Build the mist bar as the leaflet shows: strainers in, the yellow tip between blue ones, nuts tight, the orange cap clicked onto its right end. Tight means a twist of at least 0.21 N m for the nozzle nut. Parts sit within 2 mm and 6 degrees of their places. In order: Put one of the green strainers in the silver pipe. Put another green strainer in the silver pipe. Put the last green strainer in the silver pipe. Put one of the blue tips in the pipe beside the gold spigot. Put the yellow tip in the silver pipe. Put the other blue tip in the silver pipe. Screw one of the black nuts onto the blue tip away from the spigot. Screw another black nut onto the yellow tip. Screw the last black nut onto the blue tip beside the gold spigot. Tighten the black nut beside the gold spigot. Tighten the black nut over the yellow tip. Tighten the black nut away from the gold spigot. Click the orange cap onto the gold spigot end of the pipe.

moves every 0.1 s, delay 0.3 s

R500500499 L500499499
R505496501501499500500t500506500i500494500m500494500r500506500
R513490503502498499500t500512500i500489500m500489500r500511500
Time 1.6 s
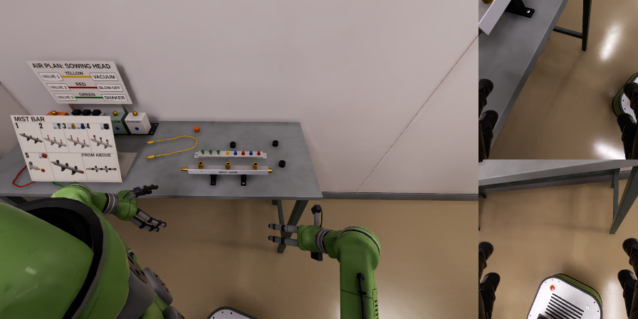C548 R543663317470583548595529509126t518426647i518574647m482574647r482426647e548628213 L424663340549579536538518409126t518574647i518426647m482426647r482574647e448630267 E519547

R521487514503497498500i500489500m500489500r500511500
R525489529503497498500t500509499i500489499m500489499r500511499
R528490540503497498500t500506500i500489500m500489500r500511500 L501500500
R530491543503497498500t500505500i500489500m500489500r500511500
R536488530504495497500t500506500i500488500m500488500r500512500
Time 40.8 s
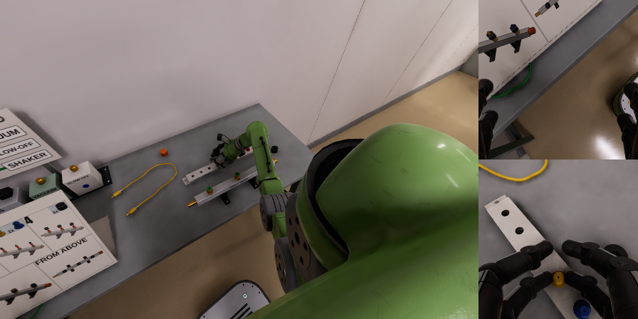C552 R474675388432573509513500599007t518488646i518511646m482513646r482487646e527629306 L366660229497579561597518481126t518574647i518426647m482426647r482574647e441627208 E463552

R517472468500493500500
R522474459500492500500t500496502i500506503m500500501r500500501
R523475456500491501500
R523476456499491501500
R521478459499492500500
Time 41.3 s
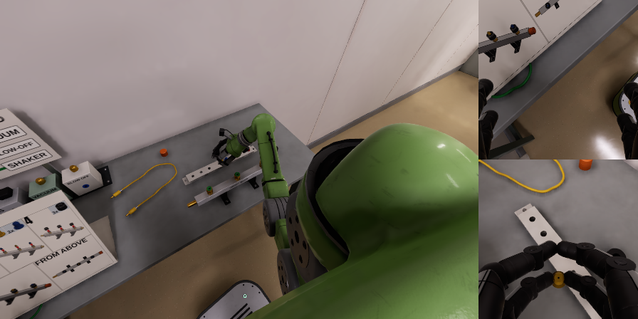C552 R479662379432573505506499600000t518492645i518506644m482512646r482488646e528627301 L366660229497579561597518481126t518574647i518426647m482426647r482574647e441627208 E463552

R517482467499494500500e504494481
R513487475499496500500r500502500e502495486
R508493486498497500500m500498499e501496493 Le499502500
R503497494e500497499
R501500498499499500500r500502499
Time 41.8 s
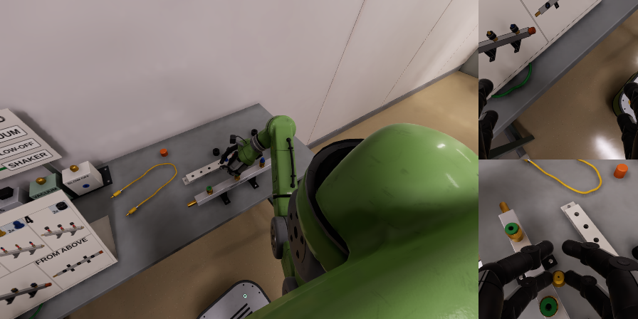C552 R488651360431573497495498600008t518488647i518512646m482513647r482487647e531624288 L366660230497579561597518481126t518574647i518426647m482426647r482574647e441627209 E463552

Rm500498499r500503499
hold
Rm500497499
hold
R505500500r500503499
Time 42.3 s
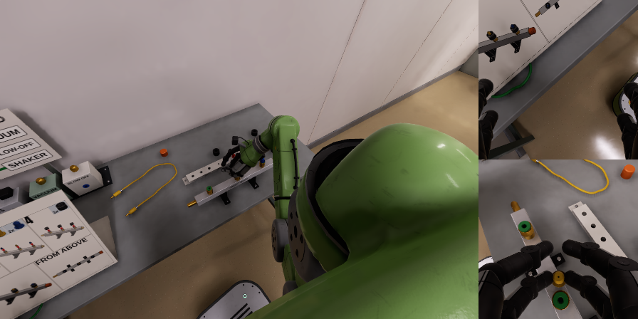C552 R490650357432573495493500600008t518488647i518512646m482513647r482487647e532623285 L366660230497579561597518481126t518574647i518426647m482426647r482574647e441628208 E463552

R512501501
R516502501
R514503501
R509505500m500496499
R505506500r500503498
R502506500
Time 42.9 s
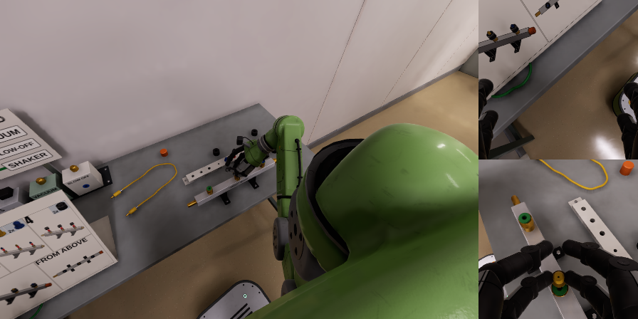C552 R494650358432573495493500600008t518488647i518512646m482513647r482487647e532623286 L366660230497579561597518481126t518574647i518426647m482426647r482574647e441628209 E463552

R501506499
R500505499r500504499
hold
hold
hold
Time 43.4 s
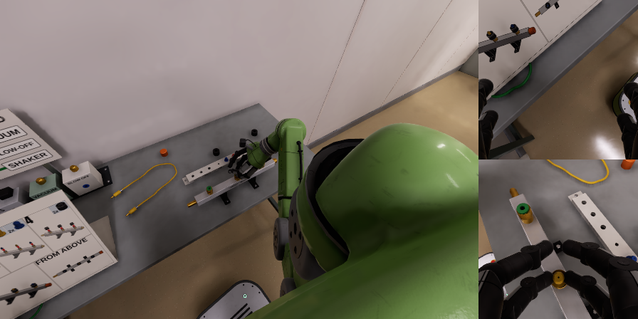C552 R496653358432573495493500600008t518488647i518512646m482512647r482487646e533624286 L366660230497579561597518481126t518574647i518426647m482426647r482574647e441628209 E463552

Rm500496499
Rt500494500i500506500m500502499r500498499
Rt500492500i500507500m500505499r500495499
Rm500506499r500494499
Rt500497500i500504500m500506500r500494500
hold
Rr500498501
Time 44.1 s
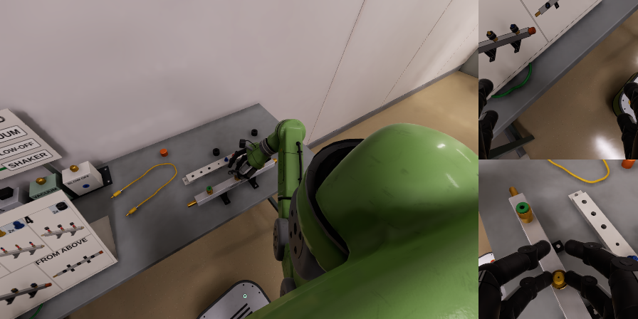C552 R495654358432573495493500600016t518483647i518516646m482514646r482486646e533624286 L366660230497579561597518481126t518574647i518426647m482426647r482574647e440628209 E463552

R501496499
R501491499
R501483500
R500477502500501500500
R496484511500503500500
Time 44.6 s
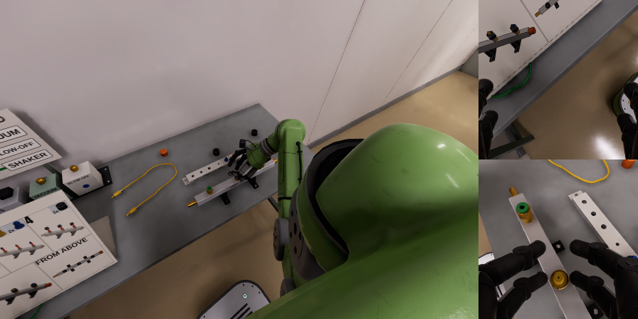C552 R495653358432573495493500600023t518480647i518520647m482520646r482480646e533624286 L366660230497579561597518481126t518574647i518426647m482426647r482574647e440628209 E463552

R490503526500504500500
R486519537500505501500
R485526542500506501500
R485527542500506500500
R485527542501506500500
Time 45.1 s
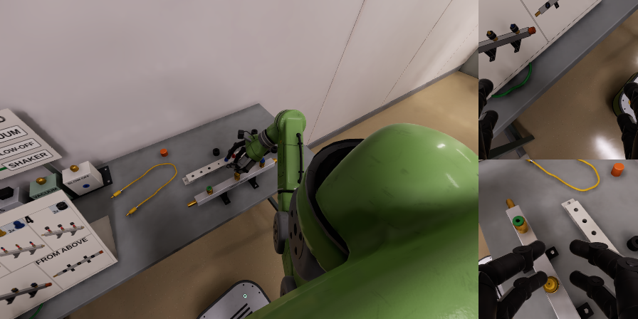C552 R494648363432573497496500600023t518480647i518520647m482520646r482480647e533621291 L366660230497579561597518481126t518574647i518426647m482426647r482574647e440628209 E463552

R486528540502506500500
R487529538502506500500
R490530529501506500500
R495530515501505500500
R499527504
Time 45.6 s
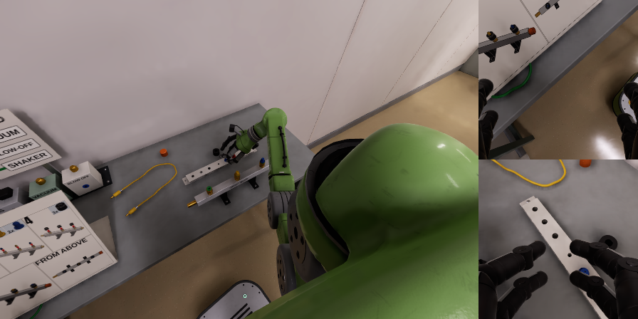C552 R485661384431572502504501600023t518480647i518520647m482520646r482480647e531624306 L366660229497579561597518481126t518574647i518426647m482426647r482574647e441627208 E463552

R500520500
R501512499
hold
hold
R500500499
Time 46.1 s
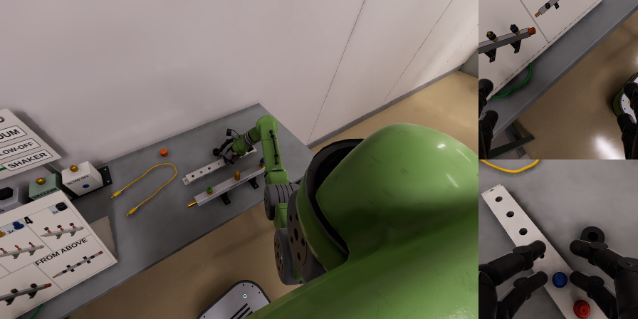C552 R483675392431572506510501600023t518480647i518520647m482520646r482480647e530627311 L366660229497579561597518481126t518574647i518426647m482426647r482574647e441627208 E463552

hold
Rt500505500i500495500m500496500r500505500
R500499500
R500500501t500505500r500505500
Rt500504500i500495500m500496500r500505500
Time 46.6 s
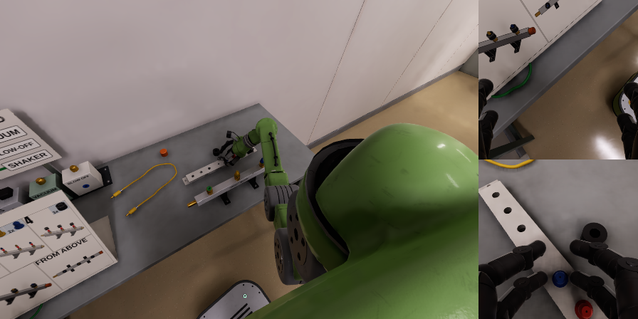C552 R483677392431572507510500599023t518480647i518520647m482520646r482480647e530627311 L366660229497579561597518481126t518574647i518426647m482426647r482574647e441627208 E463552

Rm500496500
Rt500502499i500498499m500499500r500502499
R500496499t500505498i500493497m500494498r500507497
R500491499t500501500i500499500m500498500r500501500
R500482499t500499501i500501501
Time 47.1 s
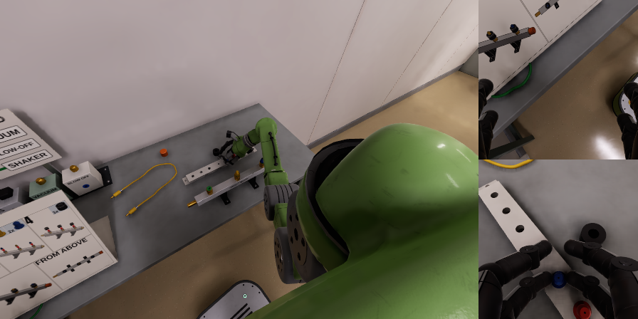C552 R482677393431572507510500599010t518487647i518513647m482514646r482487647e530627312 L366660229497579561597518481126t518574647i518426647m482426647r482574647e441627208 E463552

R500475498500498500500m500498501r500500501
R497473488500497500500m500497500e499498495
R491476472500495500500e498503483
R487480459500494500500e497506473
R485481454500492500500r500502499
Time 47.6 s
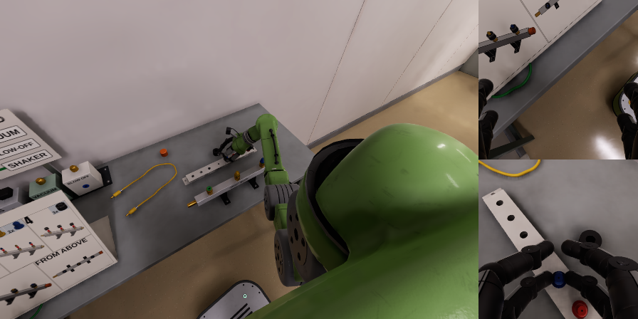C552 R482671393431572507510500600007t518488647i518511646m482513647r482487647e529625311 L366660229497579561597518481126t518574647i518426647m482426647r482574647e441627208 E463552

R484484452500492500500m500497499r500503499
R483485453499492500500
R483485453499491500500
R484485453499491501500r500503499
R485485453499492501500
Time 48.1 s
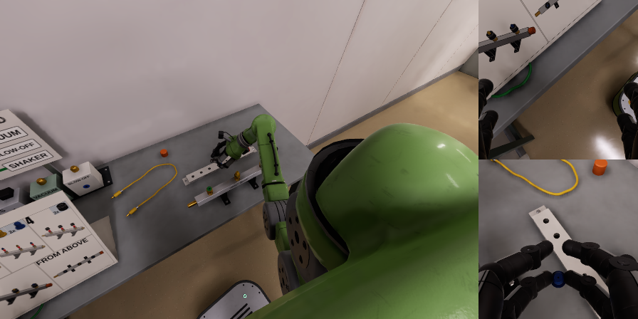C552 R476661374432573501500499600008t518488647i518512646m482513647r482487647e528628298 L366661229497579561597518481126t518574647i518426647m482426647r482574647e441628209 E463552

R484485453499493501500
R486486458499494500500r500504499
R489489466499495500500
R493493478r500504498
hold
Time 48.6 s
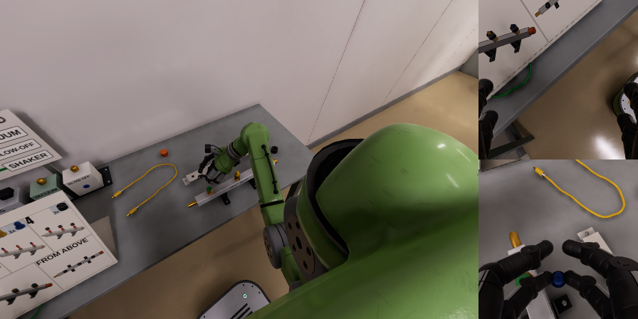C552 R467653351432573492487499599008t518488647i518512646m482512647r482487647e528627283 L366661230497579561597518481126t518574647i518426647m482426647r482574647e441628208 E463552

Rm500497498
R501500500m500496498
hold
hold
Rr500504499
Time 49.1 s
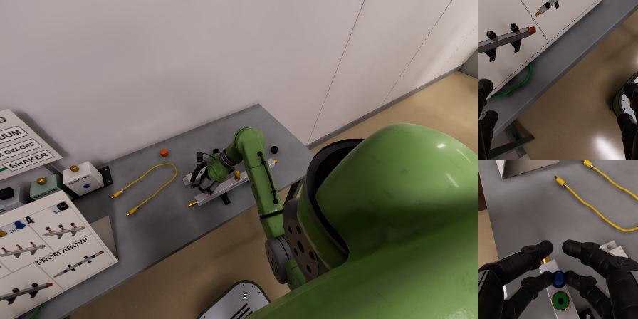C552 R464650341433573489483500599008t518488647i518512646m482513647r482488646e529627278 L366661230497579561597518481126t518574647i518426647m482426647r482574647e441628209 E463552

R505500500
R512501502
R516502503
R514503502
R509505501
R504506500m500495499
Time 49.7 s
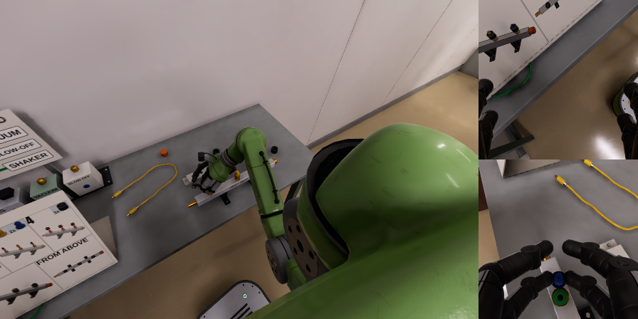C552 R466651341433573488483500599008t518488647i518512646m482513647r482488647e530627278 L366661230497579561597518481126t518574647i518426647m482426647r482574647e441628209 E463552

R501506500
R501506500
R501505499
R501503499
Rm500495498
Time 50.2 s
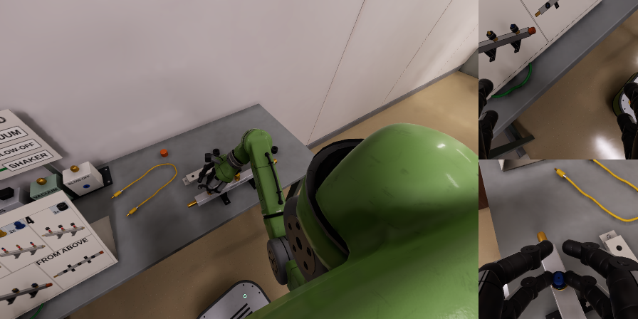C552 R470653342432573488483500599008t518488647i518512646m482512647r482488647e530627277 L366661230497579561597518481126t518574647i518426647m482426647r482574647e441628209 E463552

Rr500505499
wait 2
Rt500498500i500502500m500498498r500502498
Rt500492500i500508500m500505498r500496498
Rt500487500i500513500m500512498r500488498
Rt500485500i500516500m500519499r500481499
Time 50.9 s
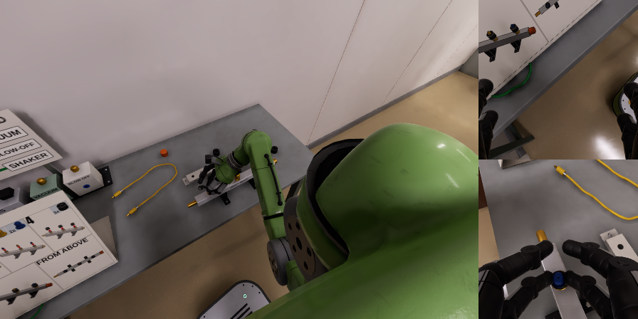C552 R470655342433573488483500599008t518488647i518512646m482512647r482488647e530627277 L366661230497579561597518481126t518574647i518426647m482426647r482574647e441628209 E463552

Rt500489500m500515501r500485501
hold
Rm500502501
hold
R501498500
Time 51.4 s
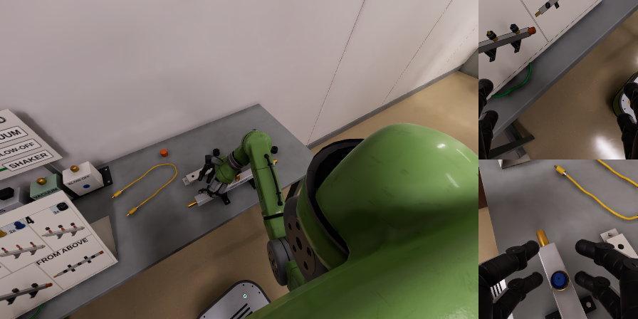C552 R470655342433573488483500599039t518472647i518527647m482528645r482473645e530628277 L366661230497579561597518481126t518574647i518426647m482426647r482574647e441628209 E463552

R501492500
R501486501
R501480505500503500500e499496505
R501479513500507501500e498497507
R501493529500511501500e497502515
R501511543500513501500
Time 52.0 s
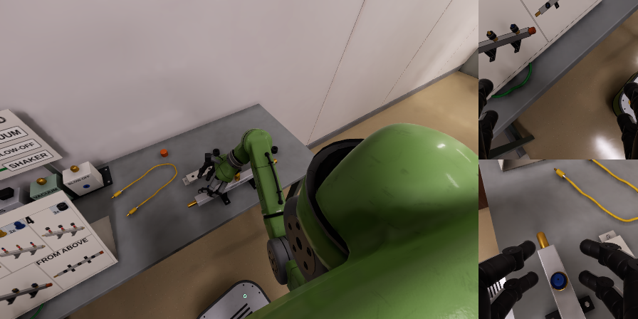C552 R470652342433573488483500599044t518470647i518530647m482530646r482470646e530626277 L366661230497579561597518481126t518574647i518426647m482426647r482574647e441628209 E463552

R501522552500514501500
R502523554501516501500
R502524553501517500500
R502523552501517500500
R501523551501517501500
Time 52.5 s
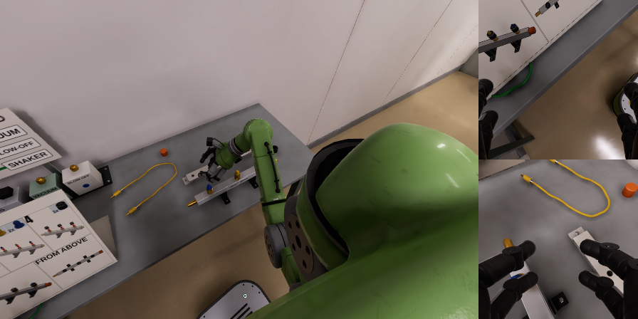C552 R470651359431572500501501600044t518470647i518530647m482530646r482470646e528627287 L366660230497579561596518481126t518574647i518426647m482426647r482574647e441627209 E463552

R501523552502517501500
R501523552502516500500
R502522551502514500500
R502519543501511500500
R502515533501508500500
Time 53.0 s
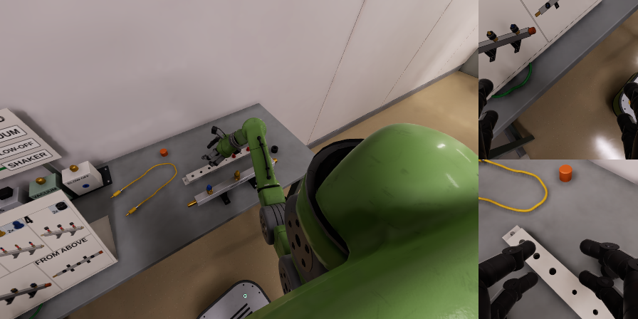C552 R470663386432571519528501596044t518470647i518530647m482530646r482470646e526629299 L366660230497579561597518481126t518574647i518426647m482426647r482574647e441627209 E463552

R501508517
R501502505
hold
R501499499501501500500
R500500499
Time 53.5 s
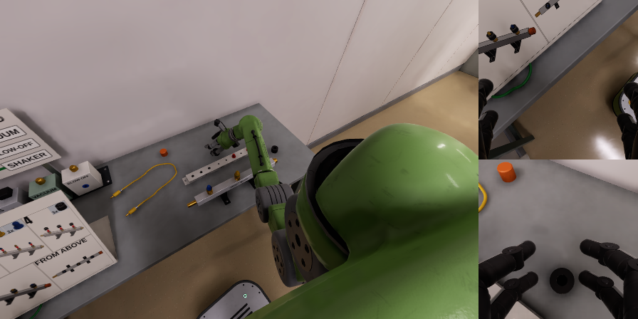C552 R470671406436571530543501590044t518470647i518530647m482530646r482470646e524627311 L366660229497579561597518481126t518574647i518426647m482426647r482574647e441627208 E463552

hold
hold
hold
R501507500
R501515500
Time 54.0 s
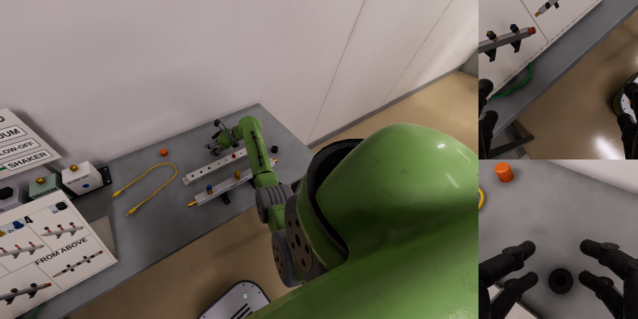C552 R470671406436571531544500590044t518470647i518530647m482530646r482470646e524627311 L366660229497579561597518481126t518574647i518426647m482426647r482574647e441627208 E463552

R501520500
R501519499
R501511499
R501504499
hold
